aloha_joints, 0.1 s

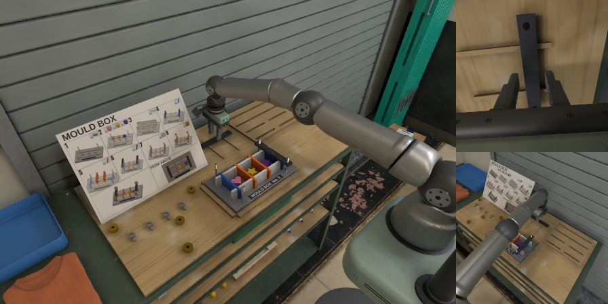R joints -4 78 17 28 -19 71 -79, 789 102 55, 9 0 -100, 100 2 9, 37. Torso joints 534. Camera -15 710 807, 59 -49 -64, -65 -76 0
[-0.069, 1.354, 0.305, 0.484, -0.326, 1.240, -1.370, 0.34, 0.534]

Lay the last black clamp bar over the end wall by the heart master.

[-0.068, 1.371, 0.303, 0.478, -0.326, 1.228, -1.371, 0.34, 0.534]
